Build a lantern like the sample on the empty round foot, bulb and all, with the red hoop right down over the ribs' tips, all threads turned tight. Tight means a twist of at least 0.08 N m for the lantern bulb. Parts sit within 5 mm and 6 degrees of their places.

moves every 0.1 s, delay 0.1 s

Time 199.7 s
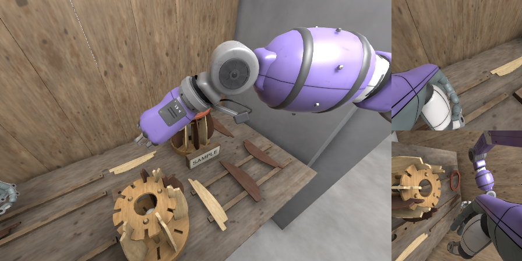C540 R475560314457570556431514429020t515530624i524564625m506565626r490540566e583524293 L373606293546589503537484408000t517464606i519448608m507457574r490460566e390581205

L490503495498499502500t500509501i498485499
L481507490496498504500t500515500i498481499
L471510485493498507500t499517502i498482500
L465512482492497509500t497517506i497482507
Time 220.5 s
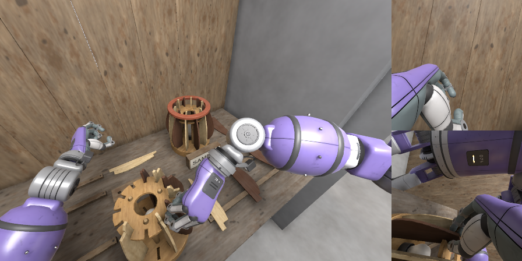C540 R487589283429570509482495402016t515531624i524561625m506562625r490542560e593554284 L420589347533551579567546442014t518474607i517432608m506456574r490460566e411601224

Rr500499504
hold
R501499500
R502497500r500500501
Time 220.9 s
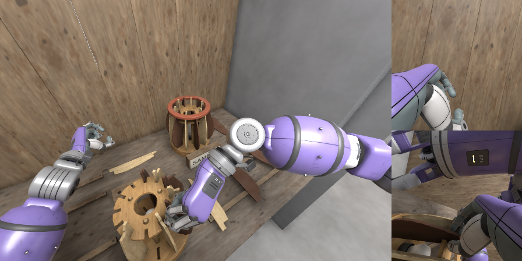C540 R487589283429570509482495402016t515532624i524562625m506562625r490541565e593554284 L420589347533551579567546442014t518474607i517432608m506456574r490460566e411601224

R507489498
R511481497
R512478496
R511481497
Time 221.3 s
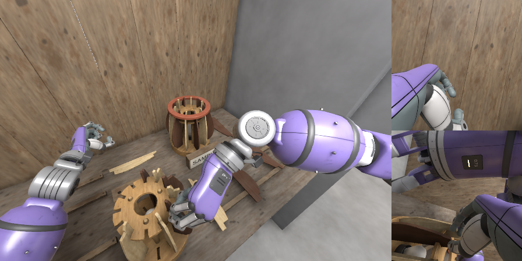C540 R490583282429570509482495402016t515532624i524562625m506562625r490541566e595552283 L420589347533551579567546442014t518474607i517432608m506456574r490460566e411601224

R507489498
R502497500
hold
hold
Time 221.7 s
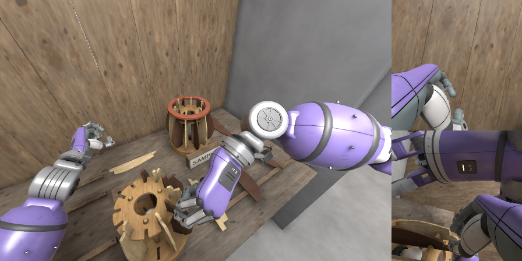C540 R493579281429570509482495402016t515532624i524562625m506562625r490541566e598550281 L420589347533551579567546442014t518474607i517432608m506456574r490460566e411601224

hold
Rt500495501i500507502m500497497
Rt500482503i498521503m499486485
Rt500468501i497533501m499480467
Rt500463498i494534497m500488460
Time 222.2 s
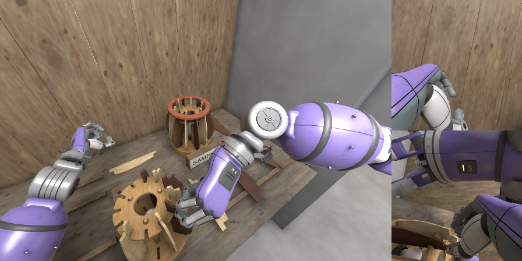C540 R493579281429570509482495402029t515521626i523576628m505552615r490541566e598550281 L420589347533551579567546442014t518474607i517432608m506456574r490460566e411601224

Rt500473496i494523495m501495469
Ri494511497
Rm501499494
Rm500501496
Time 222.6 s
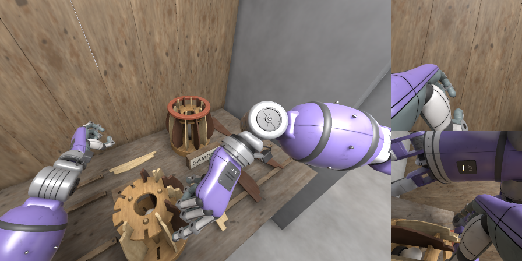C540 R493579281429570509482495402069t515490623i517605624m506543579r490541566e598550281 L420589347533551579567546442014t518474607i517432608m506456574r490460566e411601224

Rm500501497
hold
Lt500501501i500499502m500500501
Lt500506509i500492511m499499512
Lt500520517i501477517m498487534
Lt499531515i503468513m499459547
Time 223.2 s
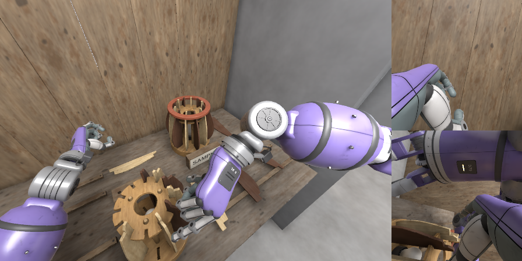C540 R492579281429570509482495402072t515488623i515606624m506544575r490541566e598550281 L420589347533551579567546442017t518475609i517430612m506457577r490460566e411601224

Lt500531507i506473505m501445537
Lt498519500i506486499m502456517
Lt498509498m501473502
Lt498503499
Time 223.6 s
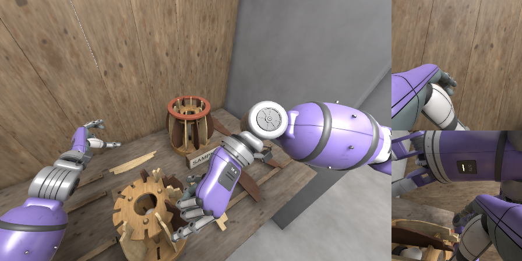C540 R492579281429570509482495402072t515488623i515606624m506544575r490541566e598550281 L420589347533551579567546442094t517509624i522396625m506406626r490460566e411601224

Li500499500m500494499
hold
R500499500
R502494501503499499500
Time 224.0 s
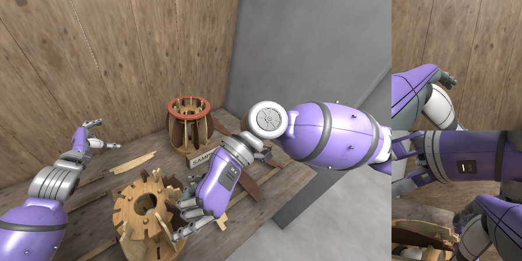C540 R493579281429570509482495402072t515488623i515606624m506544575r490541566e598550281 L420589347533551579567546442096t515513623i524394624m506394625r490460566e411601224

R505487502506498498500e502485502
R507481503509497497500
R507479504511497497500
R506482503510497498500
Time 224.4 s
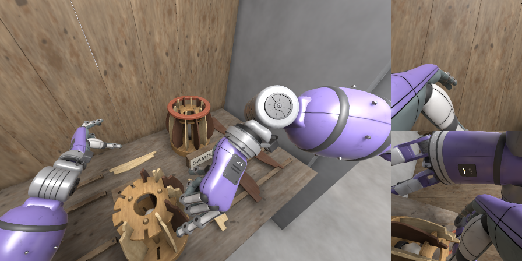C540 R495572282431571514486506401072t515488623i515606624m506544575r490541566e598544282 L420589347533551579567546442096t515513623i523394624m506394625r490460566e411601224

R505486502508498498500
R503492502
hold
R500500500500499500500
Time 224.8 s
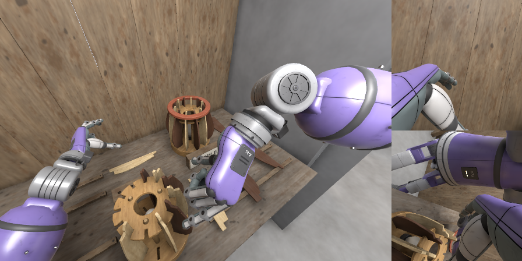C540 R497567283432571519488516402072t515488623i515606624m506544575r490541566e599540282 L420589347533551579567546442096t515513623i523394624m506394625r490460566e411601224

hold
hold
hold
B500499502
B500497510
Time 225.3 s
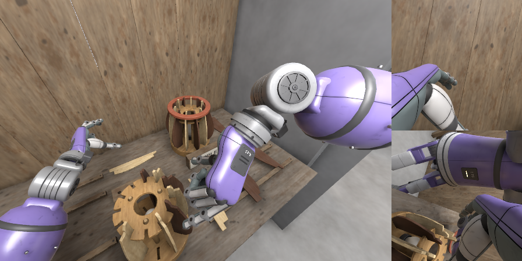C540 R497567283432571519489516402072t515488623i515606624m506544575r490541566e599540282 L420589347533551579567546442096t515513623i523394624m506394625r490460566e411601224

B500493523
B500488537
B499484549
B499481559
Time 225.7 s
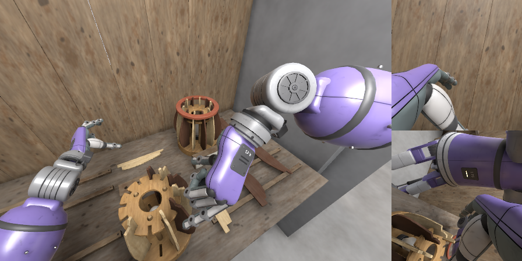C540 R497567283432571519489516402072t515488623i515606624m506544575r490541566e600540280 L420589347533551579567546442096t515513623i523394624m506394625r490460566e410601226

B500479567
B501478571
B500477573
B500477571
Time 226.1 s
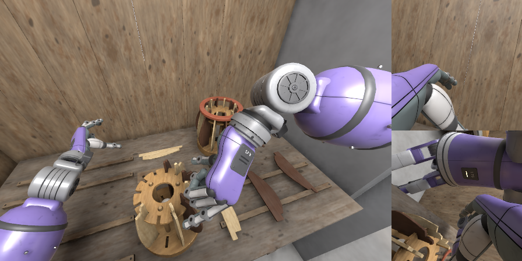C540 R497567283432571519489516402072t515488623i515606624m506544575r490541566e600540279 L420589347533551579567546442096t515513623i523394624m506394625r490460566e410601227

B500480564
B500483555
B500486546
B500489535
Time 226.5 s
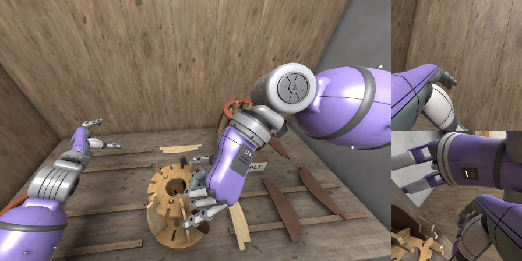C540 R497567283432571519489516402072t515488623i515606624m506544575r490541566e599540280 L419589347533551579567546442096t515513623i523394624m506394625r490460566e410601226

R500500500 B500493521
hold
hold
B500500500
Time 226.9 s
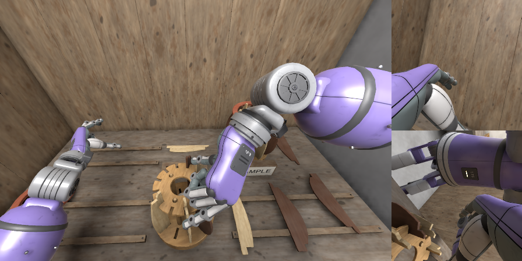C540 R497567283432571519489516402072t515488623i515606624m506544575r490541566e598540282 L419589347533551579567546442096t515513623i523394624m506394625r490460566e410601224

hold
hold
hold
hold
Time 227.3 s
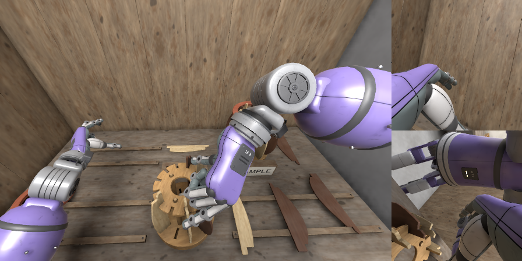C540 R497567283432571519489516402072t515488623i515606624m506544575r490541566e599540282 L419589347533551579567546442096t515513623i523394624m506394625r490460566e410601224

hold
hold
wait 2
R507507502497506498500t500508502i500492502 Lt500493501i500506501m500503500
R515516504494513496500t500513502i500486502 Lt500487501i500511501m500508500
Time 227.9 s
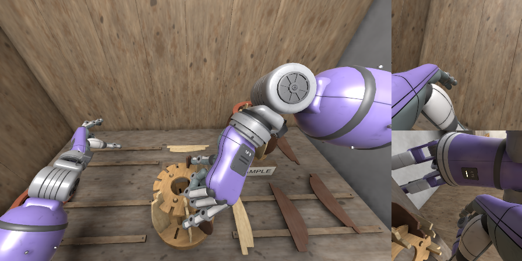C540 R497567283432571519489516402072t515488623i515606624m506544575r490541566e599540282 L420589347533551579567546442096t515513623i523394624m506394625r490460566e411601224

R524524505491519494500t500515500i500483497 Lt500484501i500515501m500512500
R529528506488524493500t500512495i500488493 Lt500486500i500512500m500512500
R532530507486527492500t500510490i500489486 Lt500487500i500512500m500512500
R533530507486527491500t501511484i500492488 Lt500487500i500512500m500512500
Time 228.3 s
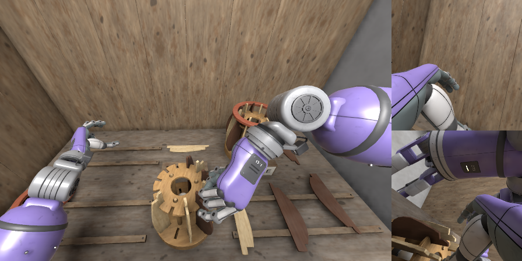C540 R507577286444579526463505407046t515504623i515587622m506544575r490541566e608542273 L420589347533551579567546442073t515496624i523410625m506406625r490460566e410601224

R533531508486527491500t500506490i500496493 Lt500487500i500512500m500512500
R531530508486526491500t500505492i500498495e514497476 Lt500489500i500512500m500512500
R529531508486527490500t499502499i500499500m500500499 Lt500491500i500512500m500512500
R527534508486528490500t500501498i500499498 Lt500492500i500511500m500512500
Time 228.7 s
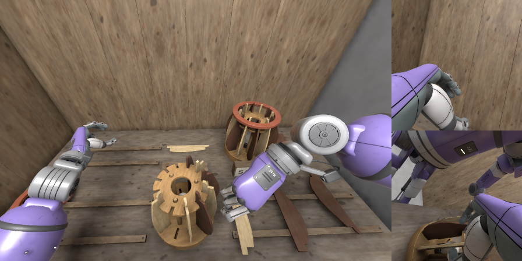C540 R522591289467591525429494430032t516514609i515579610m506544575r490541566e616542260 L420589347533551579567546442043t515481624i523425625m506421625r490460566e410601224

R522537509486527491500t500502500i500499500 Lt500492500i500505500m500511500
R518540510486527491500t501504499i501496498m500500498r500500498 Lt500498500i500504500m500505500
R513541511487525491500t500501500i500500499m500500501r500499500 Lt500497500m500504500
R509542511488524492500t500502499i500498499m500500499r500500499 Lt500497499i500504499m500502499
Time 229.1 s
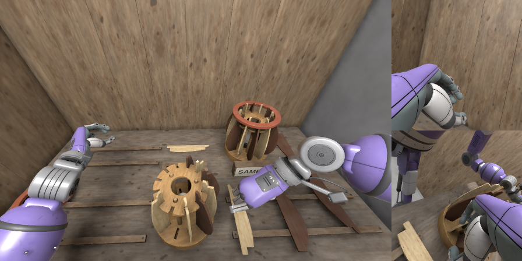C540 R533608293489598514406494467028t516517608i516577608m506544573r490541566e617544256 L420589347533551579567546442023t515472624i523434626m506434625r490460566e410601224

R504533509491518495500t500498499i500502500m500500501r500500501 Lt500499500i500501500m500501500
R502523506494512497500t500495502i499504503e495504508 Lt500496499i500502499m500502499
R501512503498507498500 Lt501490498i499505499m500505499r500500498
Lt500500501i500499500m500500501r500500501
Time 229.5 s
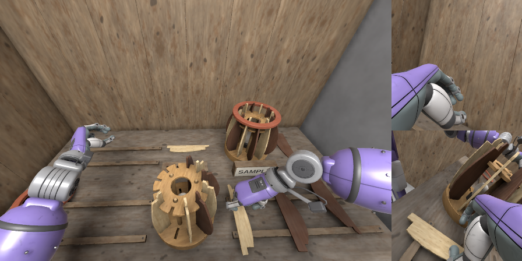C540 R536623296499600500400499495030t516516607i516578608m506544574r490540566e615548259 L420589347533551579567546442019t515470624i523437625m506436625r490460566e411601224

Lm500498501r500500501
Lt499506501r500500501
hold
hold
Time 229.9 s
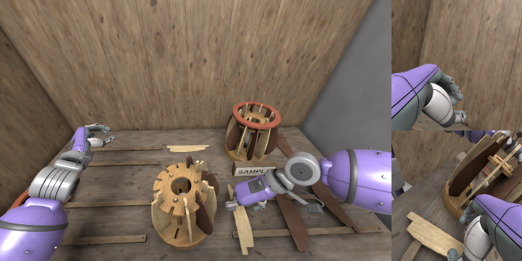C540 R536624296500600500400500497034t516513610i515580611m506544574r490540566e615548260 L420589347533551579567546442020t515470624i523436625m506436625r490460566e411601224

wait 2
R500509500
R500518500
R500522500
R500522500500499500500
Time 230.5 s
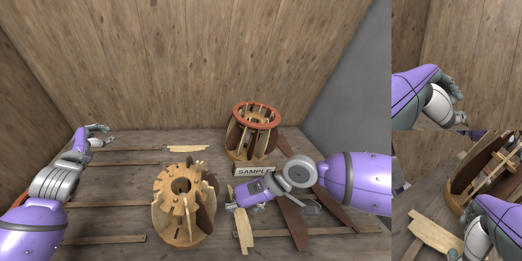C540 R536628296500600500400500497034t516513610i515580611m506544574r490540566e614550260 L420589347533551579567546442020t515471624i523436625m506435625r490460566e411601224

R500518500
R500515499t500503497i501497497
R500513500t500505497i501495497
R500511500t501505498
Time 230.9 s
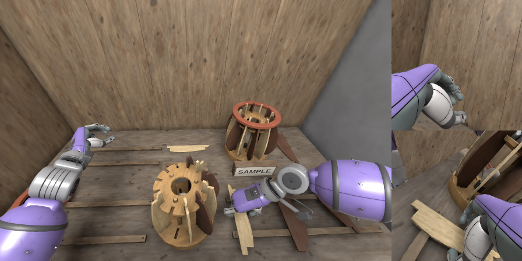C540 R536636296500600500400500496033t516514609i515579610m506544574r490540566e612554262 L420589347533551579567546442020t515471624i523436625m506435625r490460566e411601224

R500506500t501504499i501497499
Rt501505500i501495500
Rt500500499i500499500
Rt500502499i500498499r500500499
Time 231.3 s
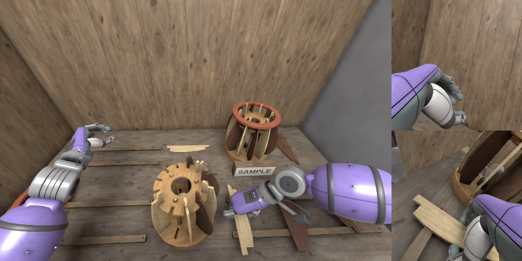C540 R536639296500600500400500496025t517519607i517575608m506544574r490540566e612555262 L420589347533551579567546442020t515471624i523436625m506435625r490460566e411601224

Rt500504498i500496498m500500497r500500497
Rt500507499i501494498
R500497500t500505499m500500497r500500497
R500493500t500505499i501493498m500500497r500500497
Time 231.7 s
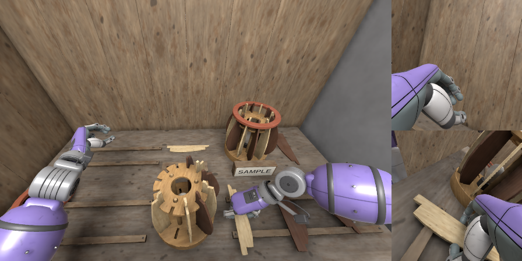C540 R536639296500600500400500496024t516520606i516574607m506544572r490540564e612555262 L420589347533551579567546442020t515471624i523436625m506435625r490460566e411601224

R500491500m500500497
R500493500t501506499m500500497r500500497
R500496501m500500497
R500498501m500500497r500501497
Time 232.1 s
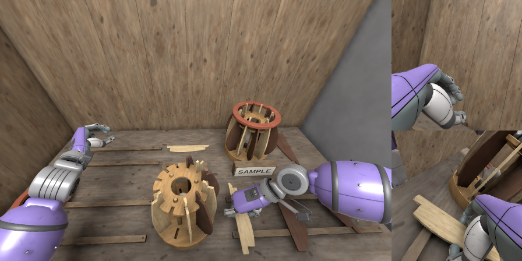C540 R536636296500600500400500496024t516520606i516574607m506544568r490540560e612554261 L420589347533551579567546442020t515471624i523436625m506435625r490460566e411601224

hold
Rt500506499m500500497r500501498
R500498500 L502499499500501500500
R500487500m500501498r500501499 L510496497498507501500
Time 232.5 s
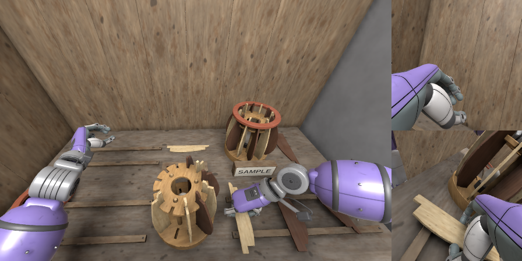C540 R536635296500600500400500496024t517520606i516574607m506544564r490542557e612554261 L420589347533551579567546442020t515471624i523436625m506435625r490460566e411601224

R500475501500499501500 L521492494495514502500
R500469506504492506500 L533486491493521504500
R500467513508484512500 L542484488491528505500
R502466521511479515500 L546483487492532507500
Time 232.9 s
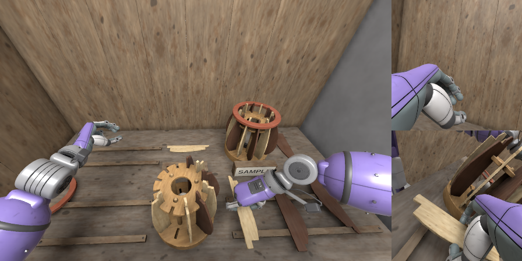C540 R536626298496600503400497491025t517520606i516574607m506545563r490542556e614551260 L429586344546557568553544428020t515471624i523436625m506435625r490460566e398592225

R502466525512477515500e498496506 L545484487495533507500
R503467525512478514500 L540486488498531506500
R503468524512479513500 L534487489500528506500
R502468522512479512500 L534486490502528506500
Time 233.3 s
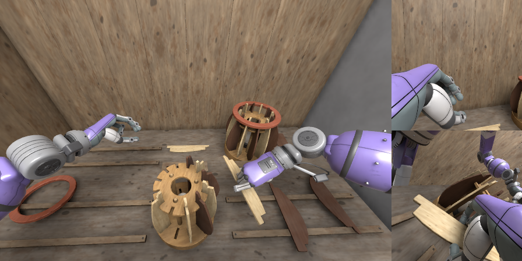C540 R536611308472595514411480458025t517520606i516574607m506545563r490542556e614549260 L449580337564567537509541409020t515471624i523436625m506435625r490460566e381566235

R501470518512479512500 L535486491503528505500e505492527
R500471514512478512500 L539485491505530504500
R498472508512477512500 L543485489508532503500
R495475500512476512500 L544484488510532501500
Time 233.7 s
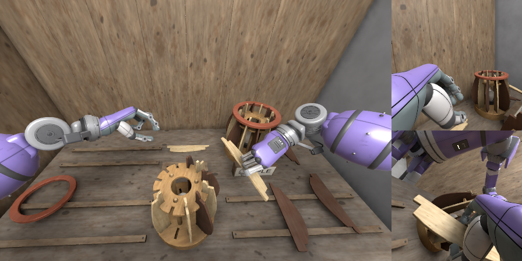C540 R535595316446582518439476425025t517520606i516574607m506545563r490542556e611549266 L467573331568572508462545419020t515471624i523436625m506435625r490460566e382561247

R492481490512476512500e493499510 L545484487511532500500
R490486485510478511500 L546484486513532498500
R491490485507484509500 L547484486514531496500
R494495489504490505500 L547485486515529493500
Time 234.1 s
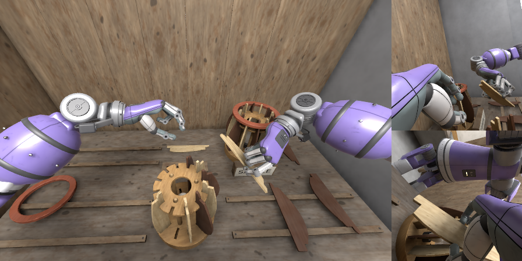C540 R531586312428569509472482406025t517520606i516574607m506545563r490542556e607550271 L487567325568572488431557455020t515471624i523436625m506435625r490460566e395570263

R498498495502495502500 L546486486515526491500
L542487486513523490500e541506526
L532490489510517492500
L520493494507510494500
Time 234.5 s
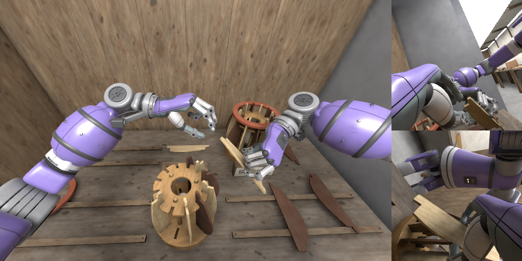C540 R530585310425566506479484404025t517520606i516574607m506545563r490542556e607550271 L506560318570567476430572495020t515471624i523436625m506435625r490460566e414575276

L509497497503505497500
hold
hold
hold
hold
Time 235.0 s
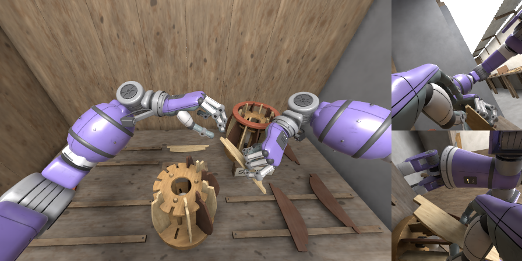C540 R530585310426567506478484404025t517520606i516574607m506545563r490542556e607550271 L510559317571565474433574503020t515471624i523436625m506435625r490460566e420575279

L506506499
L511511498500501500500
L513513497500502500500
R500500500 L512513496t500497500i500502500m500503500
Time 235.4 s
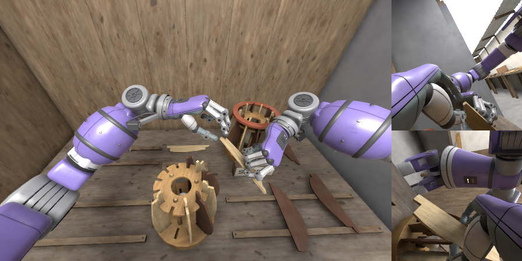C540 R530585310426567506478484404025t517520606i516574607m506545563r490542556e607550271 L513562316571565473433574504020t515471624i523436625m506435625r490460566e422576279

L511512495t500495500i500504500m500505500
L508510496i500504500m500505500
L505506498t500496500i500504500m500505500
Lt500496500i500504500m500505500
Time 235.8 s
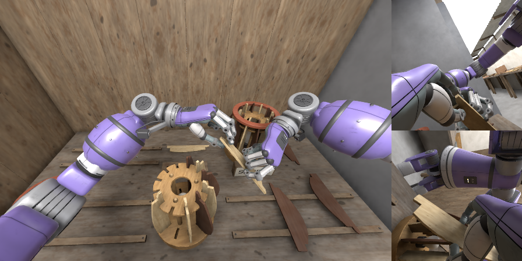C540 R530585310426567506478484404025t517520606i516574607m506545563r490542556e607550271 L517567315571565472433574504011t515466624i523440625m506440625r490460566e425579279

L500500500i500504500m500505500
Lt500496500i500505500m500505500
Lt500496500i500505500m500506500
Lt500501500i500505500m500500499
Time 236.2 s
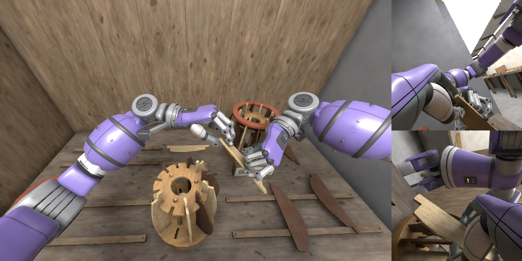C540 R530585310426567506478484404025t517520606i516574607m506545563r490542556e607550271 L517567315571565473433574504004t515464624i524444625m506445626r490460566e425579278

Lt500496498i500501499m500502498
Lt501489496i499502498m500504497r500500498
Lt502484494i499504497m500507497r500500497
Li498506498r500500497
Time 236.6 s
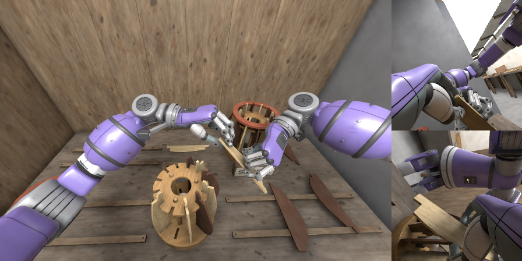C540 R530585310426567506478484404025t517520606i516574607m506545563r490542556e607550271 L517567315571565473433574504002t515463624i524445625m507446625r490460565e425579278

Rt500504499i501495499r500501499 Lt501486496m499508497r500500497
Rt500502500i500498500r500500499 Lt501487496r500500497
Rt500499500i500501500r500499500 Lr500500497
Rt499499500i500501500r500499501 Lr500500497
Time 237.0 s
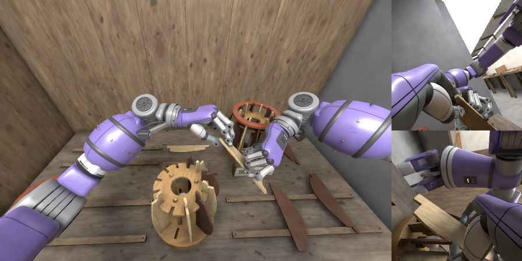C540 R530585310426567506478484404025t517519607i516574607m506545563r490543556e607550271 L517567315571565473433574504001t515463624i523446625m506446626r490460561e425579278

Rt499498500i500502499r500500501
Rt500497501i500502500 Lr500499497
Rt500495504i499505504m500500502r500500501
Rm500499506r500499505
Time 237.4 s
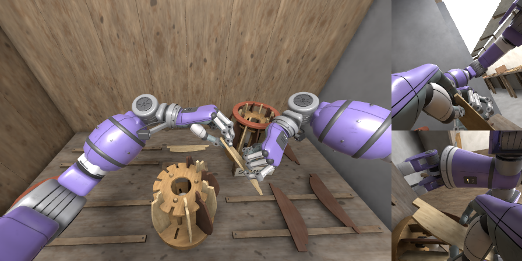C540 R530585310426567506478484404030t516516607i516577607m506545563r490542557e607550271 L517567315571565473433574504001t515462624i523446625m506447626r490459558e425579278

Rt499497502r500499505 Lr500499499
Rm500500506r500499506
Rm500500506r500499505
Lm499507496r500499499
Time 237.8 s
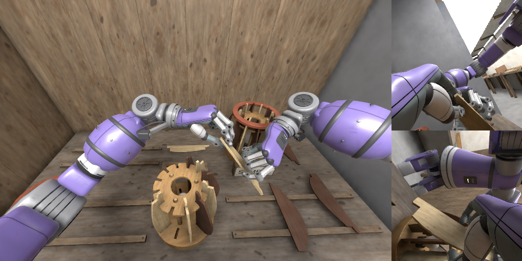C540 R530585310426567506478484404035t515513610i515581611m506544570r490541563e607550271 L517567315571565473433574504001t515462624i523446625m506447626r490458556e425579278

R502499500
R509492499m500500501
R518486498499501499500 L499499501501499501500
R527490493497505495500 L494494508503498505500
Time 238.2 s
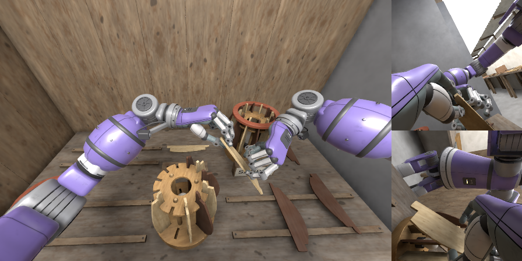C540 R533583309426567506478484404035t515513610i515581611m506544574r490540566e608550270 L517567315571565473433574504001t515463624i523446625m506447625r490457555e425579278

R533498488494511491500t500497504i500503504 L487490517506496511500
R539507484491517486500t500494510i500507511 L480489527510492516500
R543515482488522482500 L474491535513489519500e481463512
R541520484486524483500t500497506 L468499536512486519500e479468506
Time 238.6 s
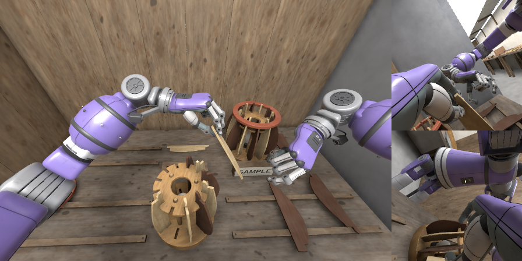C540 R549584304440579512456480413042t515508617i515587619m506544574r490540566e615545259 L510564325559580488420560505001t515463624i523446625m506447625r490457555e421571282

R537523489486525484500 L463509535508484518500e479476500
R533526494487526484500 L458517527501484518500
R530530497487526484500t500499500 L455520517494485519500
R526534498487527485500 L459520504488488519500
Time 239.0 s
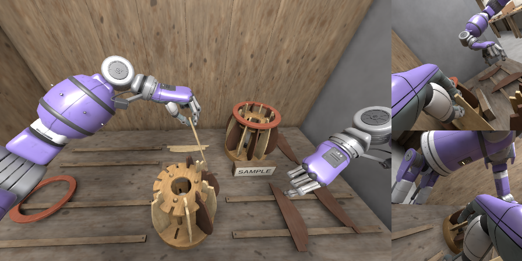C540 R566596300467594512421480442044t515507621i515588622m506544574r490540566e621540246 L492569338534594504407534489001t515463624i523446625m506447625r490457555e412559283

R522538499489528486500 L467519493486490516500
R519541499491527486500 L481515483490494510500
R515541498492525487500 L495512477496498505500
R510533498494519490500 L503509476498499502500
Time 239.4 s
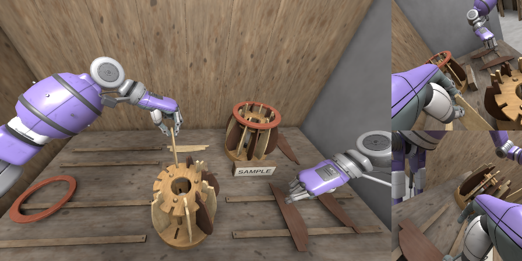C540 R576613299491600504402492481045t515506621i515588622m506544574r490540566e623540241 L479577334515598491405512473001t515463624i523446625m506447625r490457555e405555280

R507525498496514493500 L505507479
R503513499499507497500 L504503489
L502501496t500487495
R500500500
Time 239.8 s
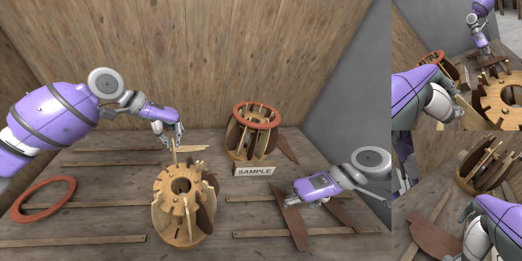C540 R579622298500600500400500499045t515506621i515588622m506544574r490540566e623541240 L481579327514599491405511472001t515463624i523446625m506447625r490457555e402557277

hold
R500501500 L500501499500501500500
R500510500 L501503495500502499500
R499520500500500499500 L502506491500503498500
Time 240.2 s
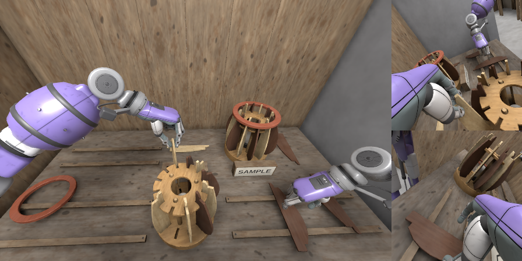C540 R579622298500600500400500499045t515506621i515588622m506544574r490540566e623541240 L481580326514599490404511473001t515463624i523446625m506447625r490457555e402557277

R499523500 L501507493
R500519500500499500500 L500507498500501500500
R500512501
R500504500
